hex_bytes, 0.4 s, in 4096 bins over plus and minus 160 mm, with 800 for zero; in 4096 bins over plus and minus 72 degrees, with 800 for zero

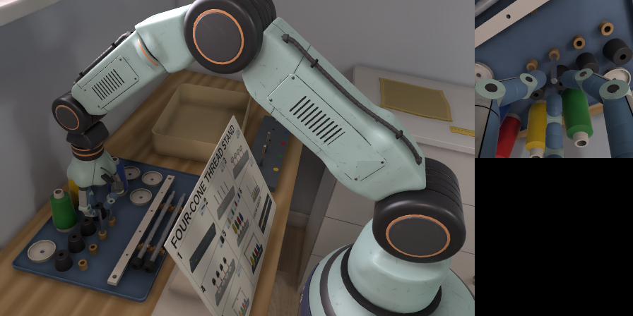R -248 636 605, 0 100 0, -94 0 -33, 20, tips 0 -18 147, 15 9 147, -16 9 147. Base. Camera 751, 6 61 79, 99 -10 0

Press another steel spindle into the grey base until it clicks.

7FD807A32800800800DB6800800800800800800800800800800800800
